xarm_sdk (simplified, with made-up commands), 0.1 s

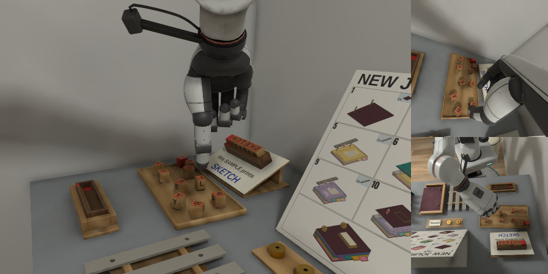R 621 -85 124, 1 2 -100, 74 67 2, 32, tips 21 29 176, 22 102 177, 9 62 106, -14 57 94, -30 55 85. Base. Camera 223 -442 295, 72 64 -27, 66 -75 2
arm.set_servo_cartesian([621.1, -84.8, 124.3, 179.0, -0.5, 132.3])
arm.set_gripper_position(197)
arm.move_thumb(21.4, 29.2, 176.1)
arm.move_index(22.0, 102.3, 177.5)
arm.move_middle(8.9, 61.8, 105.6)
arm.move_ring(-14.0, 56.9, 93.9)
arm.move_little(-30.0, 55.3, 84.8)
base.move(0.0, 0.0, 0.0)

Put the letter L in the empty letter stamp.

arm.set_servo_cartesian([645.2, -67.8, 104.0, 178.0, -0.4, 138.8])
arm.set_gripper_position(211)
arm.move_thumb(21.1, 28.0, 176.2)
arm.move_index(21.4, 104.4, 177.7)
arm.move_middle(9.1, 61.9, 105.8)
arm.move_ring(-13.8, 56.9, 94.1)
arm.move_little(-30.0, 55.4, 84.0)
base.move(0.1, 0.0, 0.0)
